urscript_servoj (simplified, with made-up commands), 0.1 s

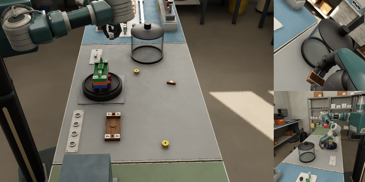R joints 96 4 -104 109 -122 92 -61, 450 131 132, 0 1 -100, 98 -18 0, 19, tips 15 30 124, 24 64 125, 6 64 125, -10 40 59, -21 40 54. Torso joints 735. Base. Camera 106 -1089 832, 28 71 -65, 93 -37 0
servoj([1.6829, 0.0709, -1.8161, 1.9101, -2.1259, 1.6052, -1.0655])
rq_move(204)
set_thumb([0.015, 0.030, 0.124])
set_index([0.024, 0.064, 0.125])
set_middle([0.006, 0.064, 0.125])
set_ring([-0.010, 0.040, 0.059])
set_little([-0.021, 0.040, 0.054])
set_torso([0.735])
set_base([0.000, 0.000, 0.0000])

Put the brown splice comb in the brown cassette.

servoj([1.7230, 0.1049, -1.7711, 1.9620, -1.9627, 1.7924, -0.8192])
rq_move(244)
set_thumb([0.016, 0.045, 0.120])
set_index([0.023, 0.057, 0.123])
set_middle([0.006, 0.055, 0.122])
set_ring([-0.010, 0.041, 0.058])
set_little([-0.021, 0.041, 0.052])
set_torso([0.736])
set_base([0.000, 0.000, -0.0001])
